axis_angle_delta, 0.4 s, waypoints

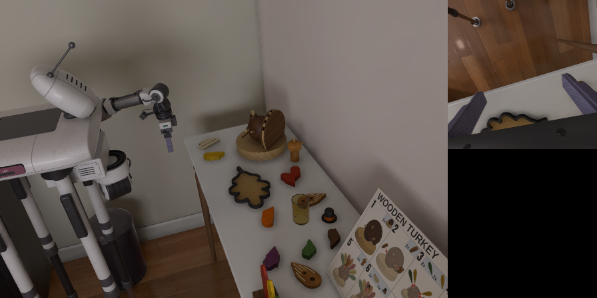R 457 215 227, 0 0 -100, 0 100 0, 110. Base. Camera 540 -1407 1144, 7 85 -52, 98 -16 -12

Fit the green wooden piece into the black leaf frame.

position: 0.2 -0.2 -0.1; rotation: 0.55 0.83 -0.03 0.2
base: 6.0 -5.0 2.6
